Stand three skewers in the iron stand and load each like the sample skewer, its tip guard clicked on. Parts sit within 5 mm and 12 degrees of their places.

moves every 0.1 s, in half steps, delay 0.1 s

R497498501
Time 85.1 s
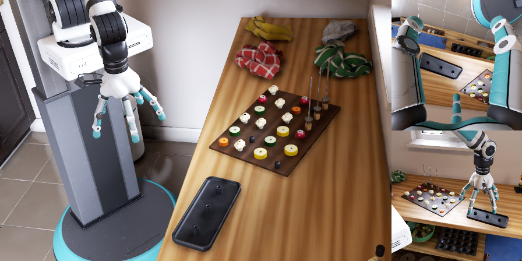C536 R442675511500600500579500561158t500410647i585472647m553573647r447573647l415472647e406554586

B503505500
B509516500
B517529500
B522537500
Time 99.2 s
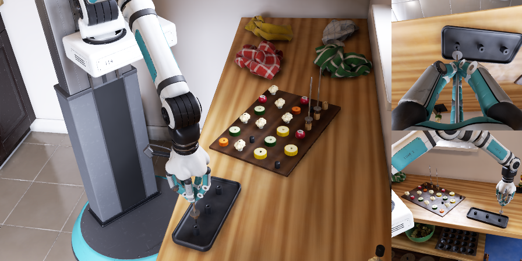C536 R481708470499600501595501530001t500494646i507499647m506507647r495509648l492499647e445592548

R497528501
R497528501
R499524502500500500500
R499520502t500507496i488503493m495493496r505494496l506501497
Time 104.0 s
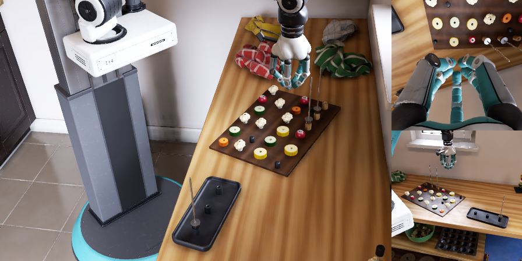C536 R557682556499600500600501496016t500484646i516495647m509513647r491513647l485495647e472576592

R569508581
R561508574
R552510564
R535514542
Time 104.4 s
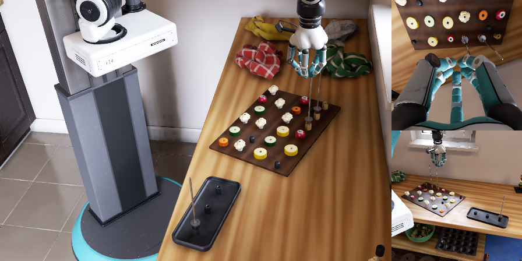C536 R571684572499600500600501495016t500484646i516495647m509513647r491513647l485495647e480583598

R515516521
R503508508
hold
hold
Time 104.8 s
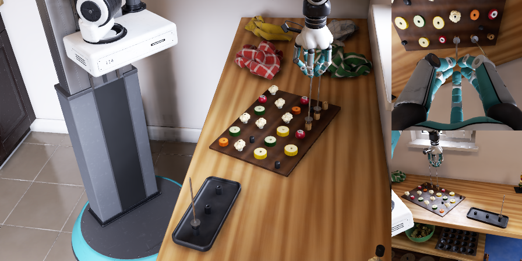C536 R574687575500600500600500495016t500484646i516495647m509513647r491513647l485495647e482585599

hold
R496498499
hold
R494498498
hold
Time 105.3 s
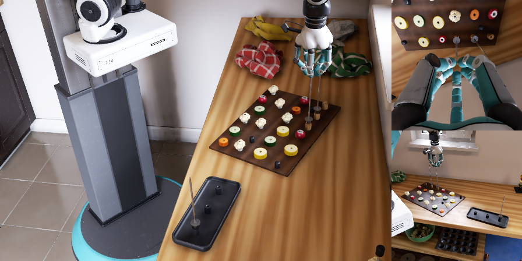C536 R574687575500600501600500495016t500484646i516495647m509513647r491513647l485495647e482585599

hold
hold
R496508500
R496522500
R496542500498502499500
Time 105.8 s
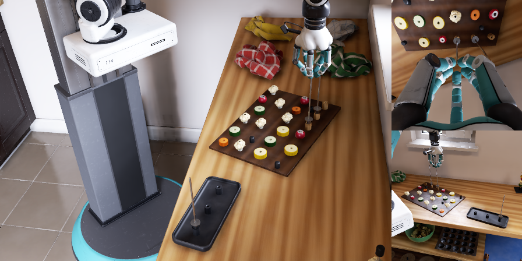C536 R573689575500600501600500495016t500484646i516495647m509513647r491513647l485495647e483586599

R498558499
R497570501
R497572501
R497568501
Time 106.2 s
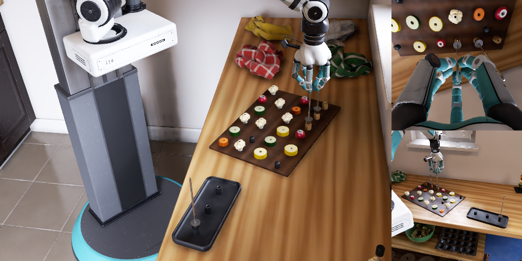C536 R574704575500600500600500494016t500484646i516495647m509513647r491513647l485495647e486592598

R497562501
R496546500
R496528500
R497510501
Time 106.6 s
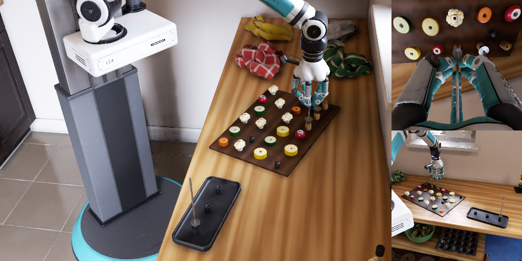C536 R574714575500600500600500494016t500484646i516495647m509513647r491513647l485495647e489598597

R497500501
hold
Rt500501501i498500500m498497500r501498500l502501500
Rt500504501i495501500m497495500r503495500l506502500
Ri495501500m496495500
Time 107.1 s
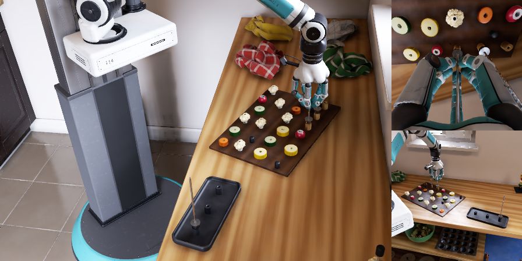C536 R574715575500600500600500494015t500484647i515495647m509512647r491512647l486495647e489598597

Rt500506499i494502499m496494499r504495499l506502499
Rt500506499i494502499m495493501r505494500l507502501
Rt500506499i494502500m495493501r505493501l508503501
Rt500506499i492503501
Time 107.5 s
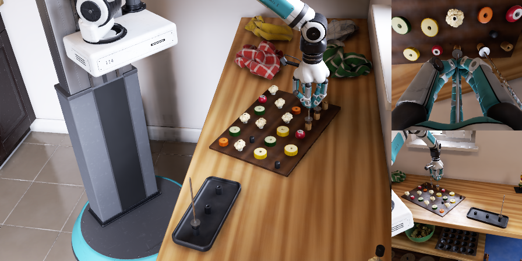C536 R574715575500600500600500494007t500489648i511496648m506509650r493509649l490497650e489598597

Rr505493498
Rt500507496i491503494m492489494r508489494l512504494
Ri492502493m491490494
Ri492502492m491489494r508489494l513504494
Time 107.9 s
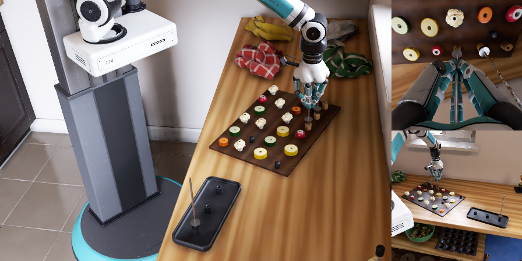C536 R574715575500600500600500494001t500491647i508498650m505506651r495507651l492498651e489598597

Rt500509495i487504490m488485490r510486491l517505491
Ri487504492
Rm489486491l518506490
R497496503t500510494i488505493m490487492
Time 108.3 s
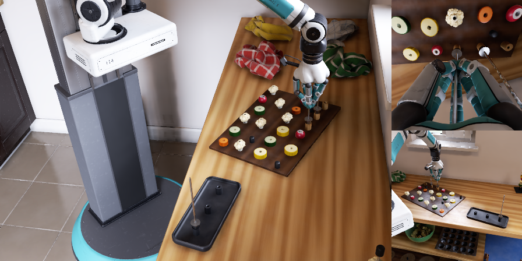C536 R574715575500600500600500494000t500490648i508497648m504505650r496505650l492497651e489598597

Rt500511494l519507490
Rm490486491r510487491
Rr510486491l520507489
Ri488505492m489485490r510485490
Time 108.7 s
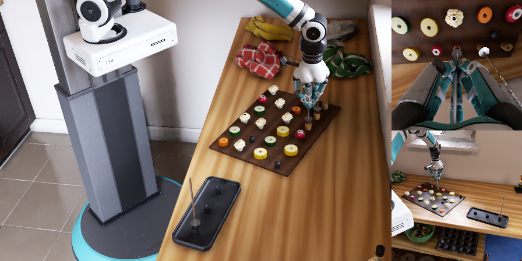C536 R574715575500600500600500494000t500491647i508497648m505505650r496505650l493498651e489597597

R497492501
R497480501t500511494m488483489l519506489
R496462500
R493444497t500509495i490504494m490485491r508487492l517505491
